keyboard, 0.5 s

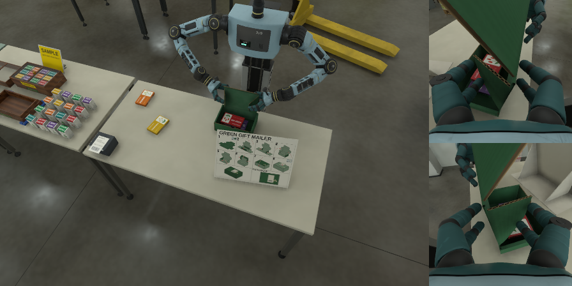R 23 1214 1162, 74 41 -53, -58 1 -81, 73, tips 19 -38 131, 19 51 129, -19 37 131, -19 -38 131. L 171 1214 1106, -91 41 8, 8 -1 100, 73, tips 18 38 131, 19 -51 130, -19 -39 131, -19 38 131. Base. Camera 2190, -4 83 56, 100 4 0

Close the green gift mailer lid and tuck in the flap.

R> a11 e10 j1 x13 index 0 -7 1 L> d12 f1 s7 q10 x15 index 0 8 0
